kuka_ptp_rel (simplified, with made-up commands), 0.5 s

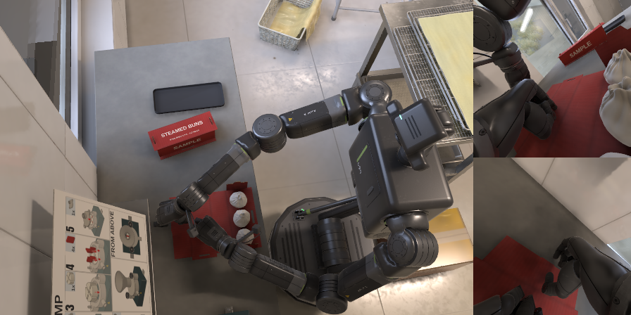R joints 77 -5 -82 34 54 -59 42, 657 15 11, -11 -1 -99, 99 6 -11, 19, tips 17 23 106, 17 70 108, 6 44 74, -10 40 66, -21 39 60. L joints 28 14 -26 88 52 -46 -30, 559 25 9, 34 -36 -87, -58 64 -49, 0, tips 21 -44 81, 16 -52 126, 6 -44 74, -10 -40 67, -22 -39 60. Torso joints 334. Base. Camera 519 437 1443, -6 -41 -91, -100 9 3

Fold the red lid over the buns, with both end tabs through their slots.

R: PTP_REL {A1 -1.42, A2 0.12, A3 -0.34, A4 0.21, A5 -1.00, A6 1.09, A7 0.78}
R: GRIP(19.1)
L: SET_index({index_x 0.6, index_y 2.4, index_z -0.3})
